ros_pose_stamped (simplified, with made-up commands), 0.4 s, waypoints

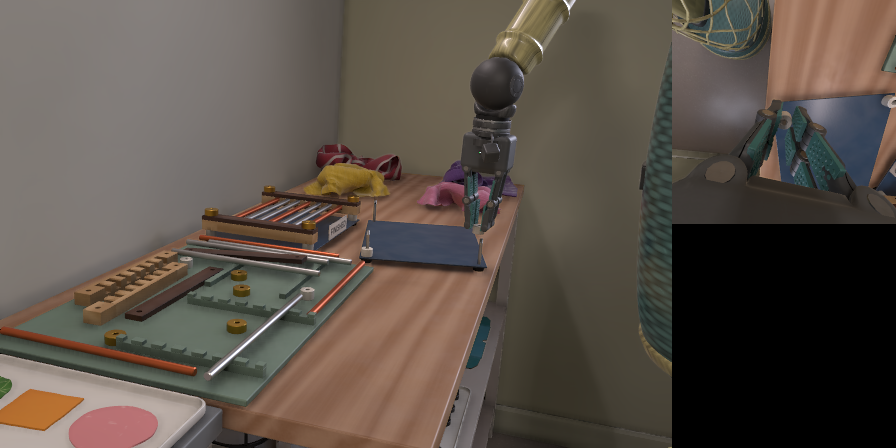R 469 -277 98, 2 0 -100, 100 3 2, 16. Base. Camera 147 862 366, 46 -86 -24, -88 -48 5
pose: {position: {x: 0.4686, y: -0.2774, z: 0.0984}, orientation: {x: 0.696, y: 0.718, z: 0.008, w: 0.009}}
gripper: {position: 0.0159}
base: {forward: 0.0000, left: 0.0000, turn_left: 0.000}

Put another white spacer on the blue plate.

pose: {position: {x: 0.4651, y: -0.2845, z: 0.0981}, orientation: {x: 0.696, y: 0.717, z: 0.027, w: 0.028}}
gripper: {position: 0.0092}
base: {forward: 0.0001, left: 0.0000, turn_left: 0.001}
